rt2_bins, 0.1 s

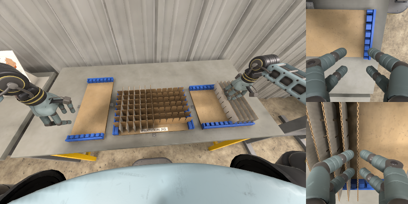R 453 -482 97, 0 0 -100, -1 100 0, 9, tips 18 -13 131, 19 13 131, -19 12 131, -19 -12 131. L 339 355 182, 0 0 -100, -100 -2 0, 34, tips 19 25 131, 19 -25 131, -19 -25 131, -19 25 131. Base. Head -4 57. Camera 122 -5 593, 54 -4 -84, -7 -100 0

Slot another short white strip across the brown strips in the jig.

0 128 128 126 128 128 128 234 128 128 128 128 128 128 128 128 128 128 128 128 128 128 128 128 128 128 177 128 128 128 128 128 128 128 128 128 128 128 128 128 128 128 128 128
